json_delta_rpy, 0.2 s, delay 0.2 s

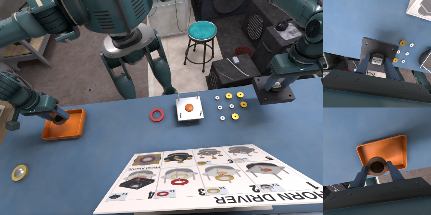R 297 -385 85, 0 0 -100, -36 -93 0, 57. L 570 342 130, -1 0 -100, -35 -94 0, 41. Base. Camera 705 -56 587, -45 8 -89, 41 90 -13

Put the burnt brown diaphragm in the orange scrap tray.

{"right": {"position": {"x": -1.4, "y": -1.1, "z": -6.0}, "grip": 0.42}, "left": {"grip": 0.23}}
